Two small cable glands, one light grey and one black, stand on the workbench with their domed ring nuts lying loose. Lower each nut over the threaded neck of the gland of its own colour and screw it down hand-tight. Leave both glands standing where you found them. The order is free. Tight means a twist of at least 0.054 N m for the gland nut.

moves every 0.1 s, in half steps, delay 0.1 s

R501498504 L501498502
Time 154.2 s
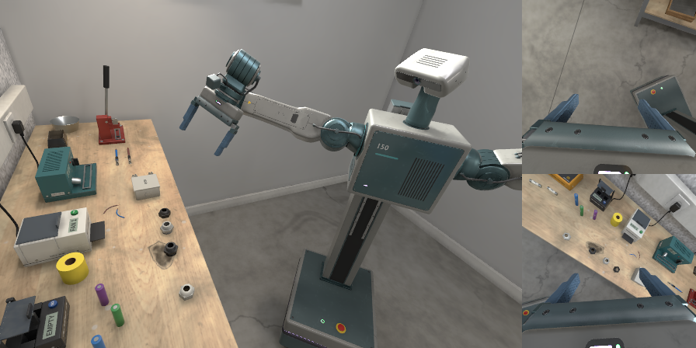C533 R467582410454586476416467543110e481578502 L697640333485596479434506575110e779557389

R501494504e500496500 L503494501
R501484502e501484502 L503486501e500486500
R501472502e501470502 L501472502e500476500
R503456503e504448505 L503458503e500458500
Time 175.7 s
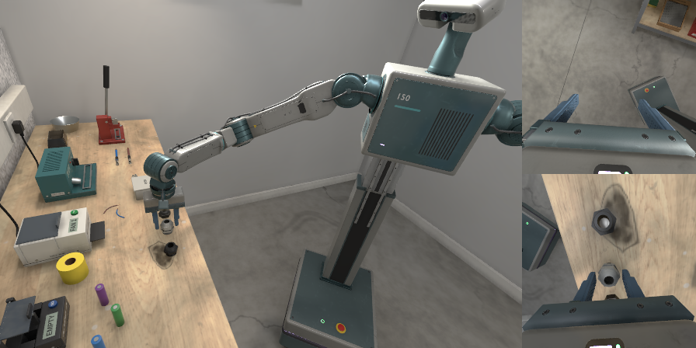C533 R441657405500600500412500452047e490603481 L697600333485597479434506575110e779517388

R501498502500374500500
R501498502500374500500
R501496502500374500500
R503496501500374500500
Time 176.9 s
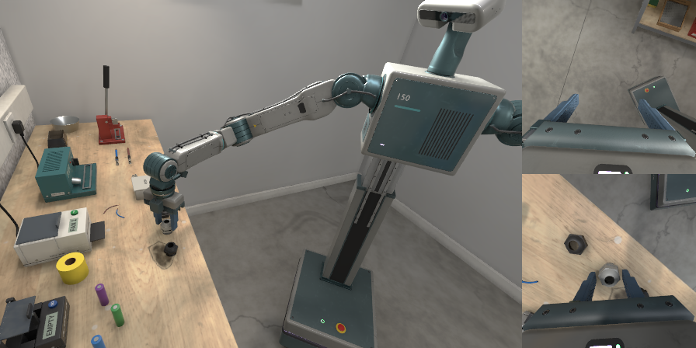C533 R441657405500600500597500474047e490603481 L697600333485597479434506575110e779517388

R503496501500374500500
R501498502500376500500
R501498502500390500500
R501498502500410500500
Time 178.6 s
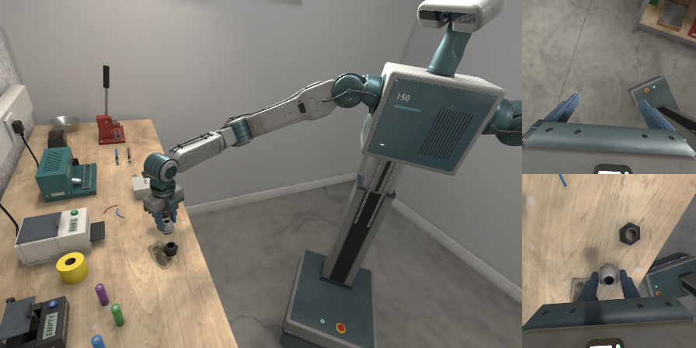C533 R441657405500600500560500580038e490603481 L697600333485597479434506575110e779517388

R499506503500574500500
R499508503500604500500
R500508500500624500500
R500508500500632500500
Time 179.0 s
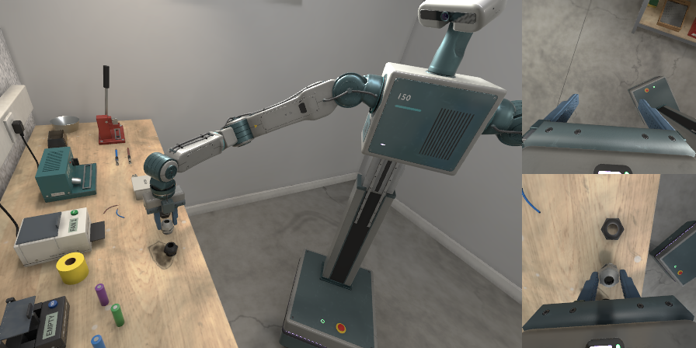C533 R441657405500600500590500545038e490603481 L697600333485596479434506575110e779517388

R500508500498634501500
R498508501498634501500
R498508501500634500500
R498508501500634500500
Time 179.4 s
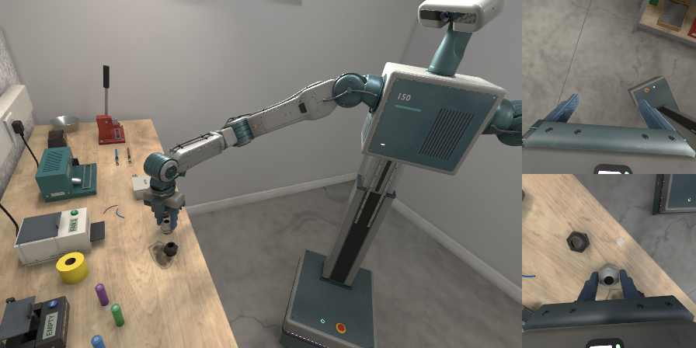C533 R442657405500600500593500464038e491603481 L697600333485596479434506575110e779517388

R498508501500632500500
R499508503500632500500
R499508503500634500500
R499508503501634502500
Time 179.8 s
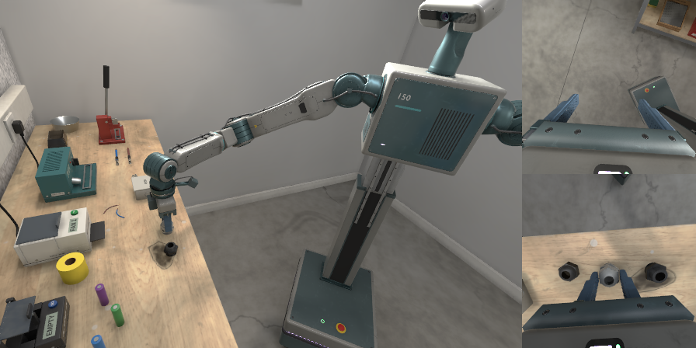C533 R442657405500600500536500407038e491603481 L697600333485596479434506575110e779517388

R499508503500634500500
R499508503500634500500
R499508503500634500500
R499508503500634500500
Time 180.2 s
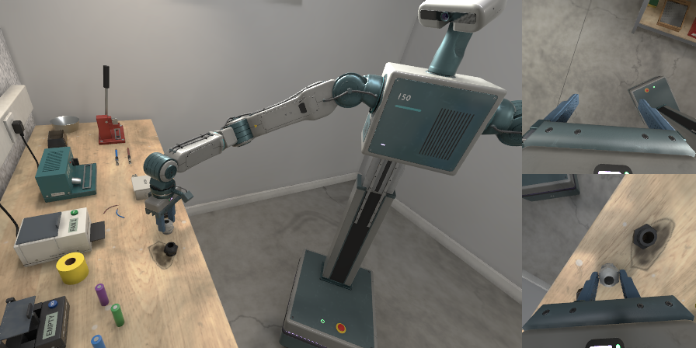C533 R441657405500600500446500416038e490603481 L697600333485596479434506575110e779517388

R499508503500634500500
R499506503500628500500
R499504503500604500500
R499502503500572500510
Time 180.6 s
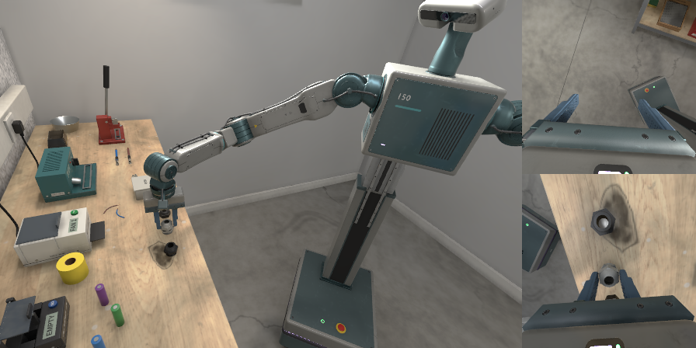C533 R441657405500600500404500471038e490603481 L697600333485596479434506575110e779517388

R499500503500540500509
hold
hold
R503498501500492500500
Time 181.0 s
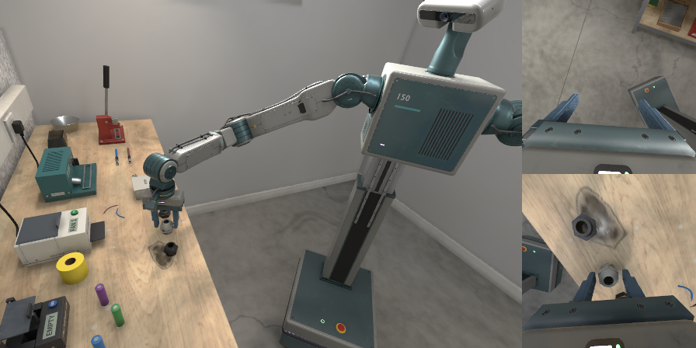C533 R441658405500600500400500495048e490603481 L697600333485597479434506575110e779517388

R503496503500454500500
R503494501500410500500
R501494502500380500500
R501496502500370500500
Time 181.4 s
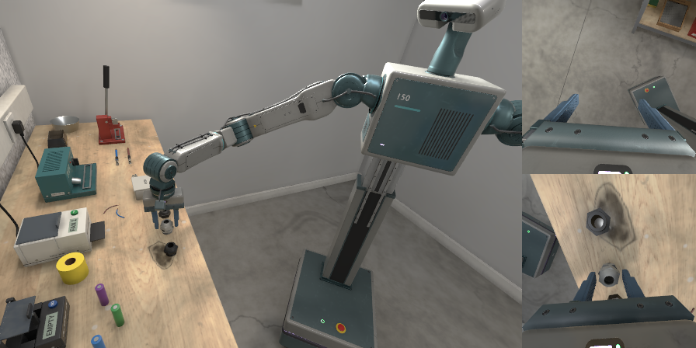C533 R441658405500600500408500461047e490603481 L697600333485597479434506575110e779517388

R501496502500368500500
R501496502500368500500
R503496501500368500500
R503498501500368500500
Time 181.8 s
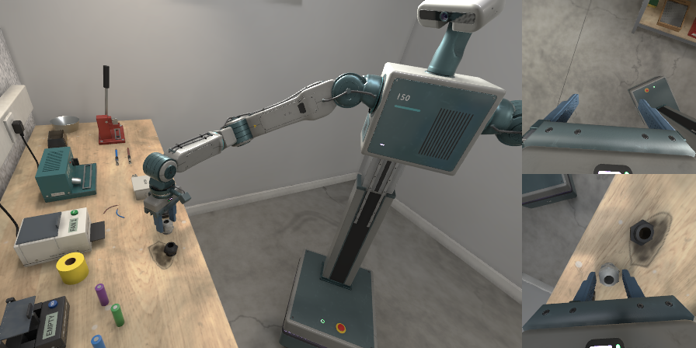C533 R441657405500600500467500406047e490603481 L697600333485597479434506575110e779517388

R503498501500368500500
R501498502500368500500
R501498502500368500500
R501498502500368500500
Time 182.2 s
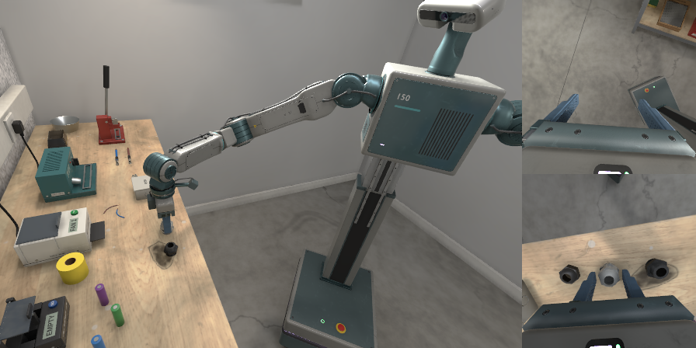C533 R441657405500600500548500412047e490603481 L697600333485597479434506575110e779517388

R501496502500368500500
R503496501500370500500
R503496501500386500500
R503498501500406500500
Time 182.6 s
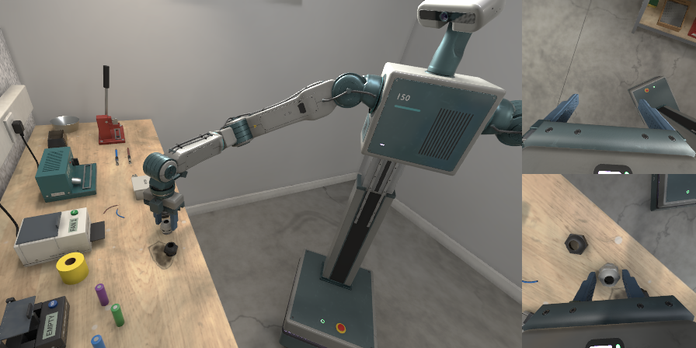C533 R441657405500600500597500475047e490603481 L697600333485597479434506575110e779517388

R501498502500442500500
hold
hold
R501498502500498500477
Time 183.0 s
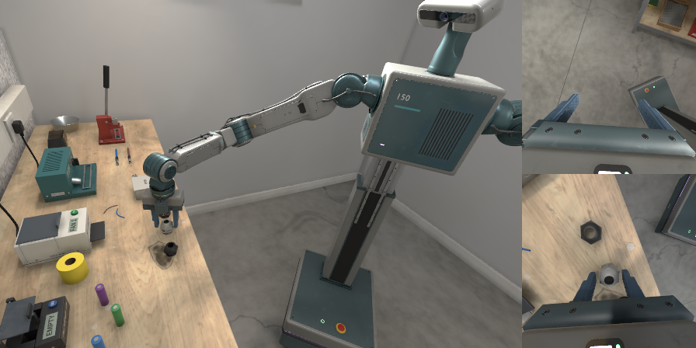C533 R441657405500600500600500509047e490603481 L697600333485597479434506575110e779517388

hold
hold
R503496501
hold
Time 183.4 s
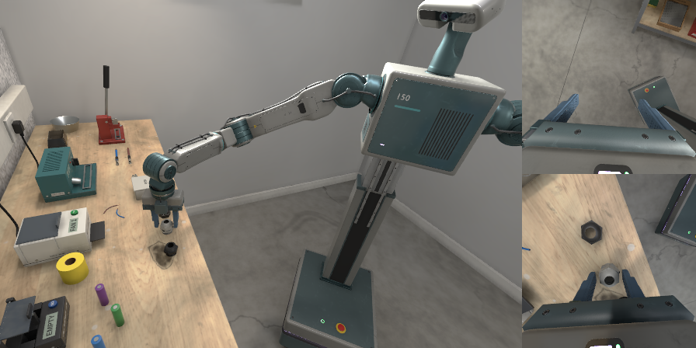C533 R441658405500600500600500509042e490603481 L697600333485597479434506575110e779517388

hold
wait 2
R501502504498516501500
R501506504498536501500
R501506504500568500500
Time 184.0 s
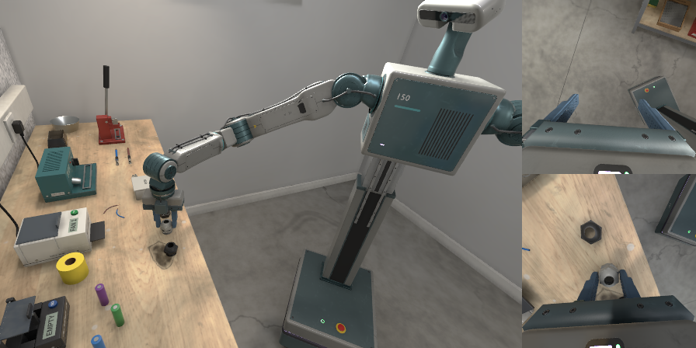C533 R441658405500600500600500507038e490603481 L697600333485597479434506575110e779517388

R501508504500596500500
R501508502500614500500
R501508502500622500500
R501508502500624500500
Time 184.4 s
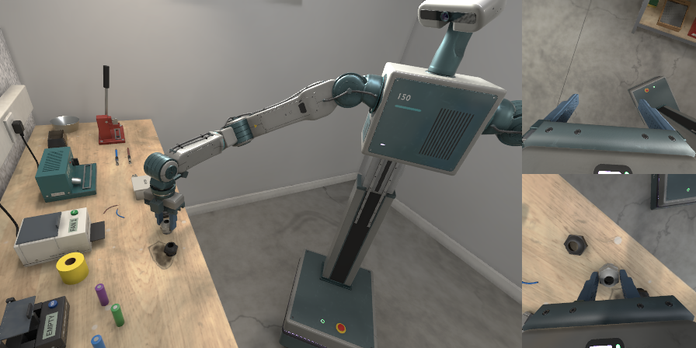C533 R441658405500600500590500456038e490603481 L697600333485596479434506575110e779517388

R501508502500624500500
R501508502500622500500
R501508502500622500500
R501508502500624500500
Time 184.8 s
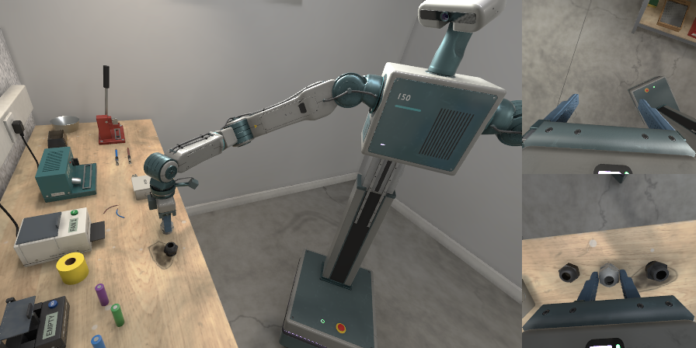C533 R441658405500600500534500406038e491603481 L697600333485596479434506575110e779517388

R501508502500624500500
R501508502500626500500
R501510502500626500500
R501512502500622500500
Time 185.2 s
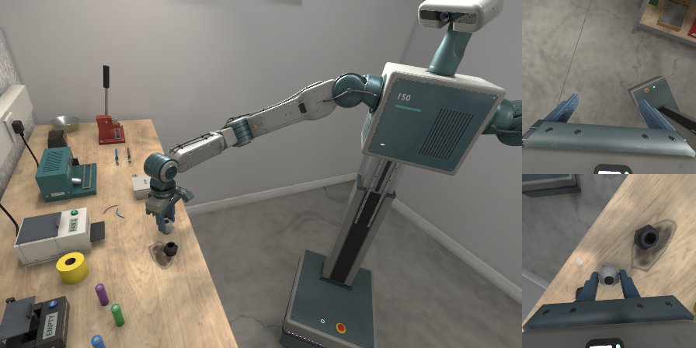C533 R441658405500600500450500413038e491603481 L697600333485596479434506575110e779517388

R501512504500616500500
R501514502499604498500
R501514502499590498500
R501514502499572498500
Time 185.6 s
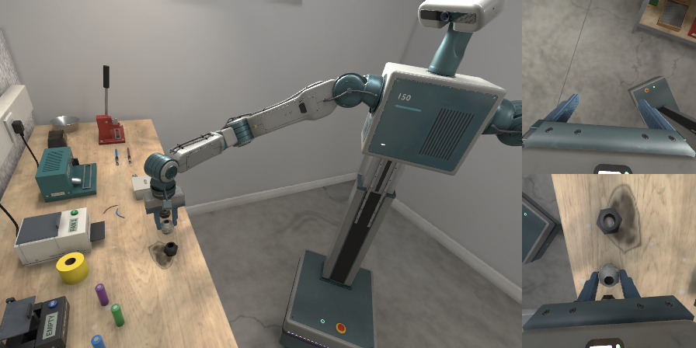C533 R441658405499600500409499459038e491603481 L698600333485596479434506575110e779517388

R501514502499556498500
R501514502499536498500
hold
hold
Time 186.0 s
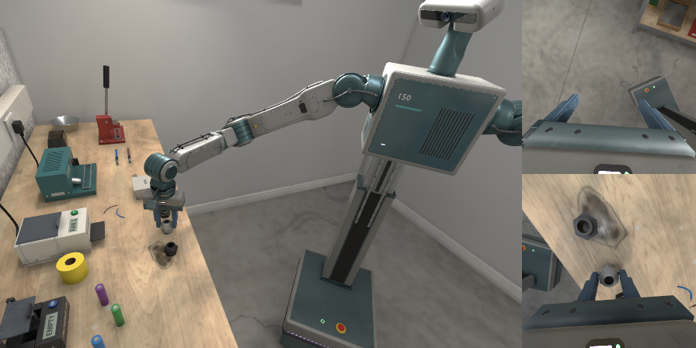C533 R441658405499600500400499495038e491603481 L698600333485596479434506575110e779517388

hold
R501506502
R501498502502500499510
R501498502502500499509
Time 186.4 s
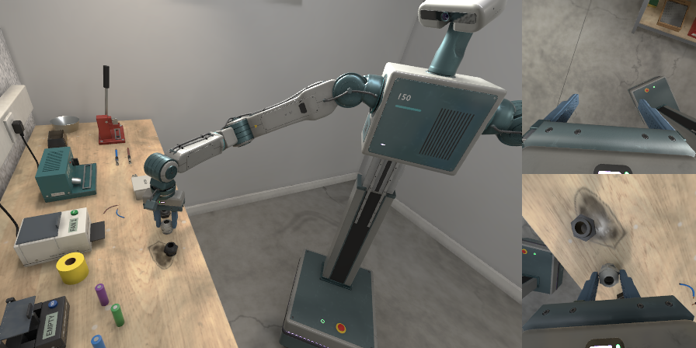C533 R441658405500600500400500498038e491603481 L697600333485596479434506575110e779517388

hold
hold
hold
hold
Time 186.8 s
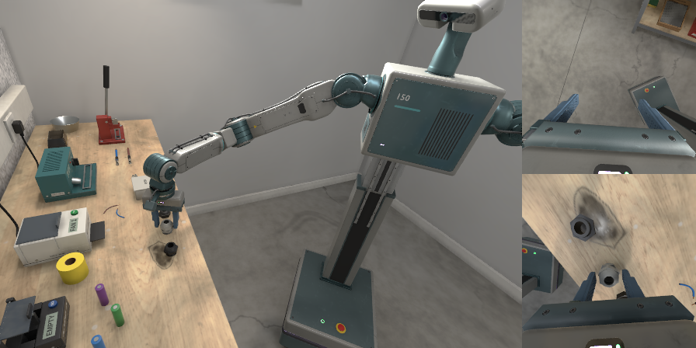C533 R441658405500600501400500498047e491603481 L697600333485597479434506575110e779517388

hold
hold
R501476502500464500500
R501454504499426498515
R500438506499400498500
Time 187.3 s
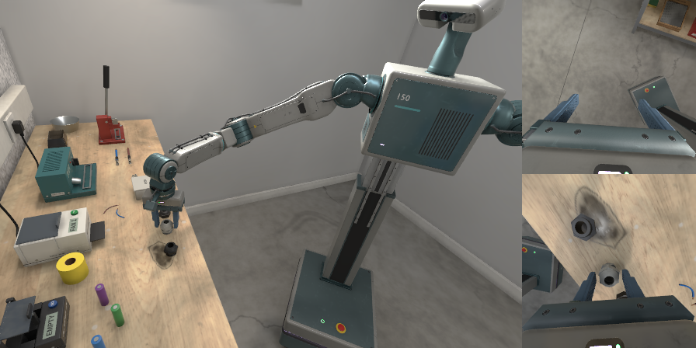C533 R441656405500600501401500485047e490601482 L697600333485597479434506575110e779517388

R498440511499394498500
R492456524500394500500
R486476537500394500500
R481498547501392497500
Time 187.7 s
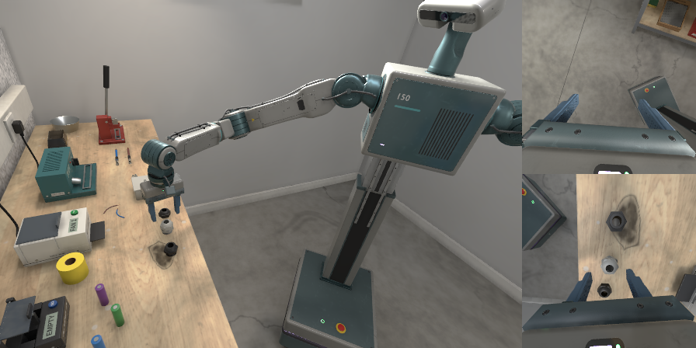C533 R441647407500600500425501434062e487596484 L697600333485597479434506575110e779517388

R480512550501392497500
R481522552501392497500
R481524552499394498500
R481522552499396498500
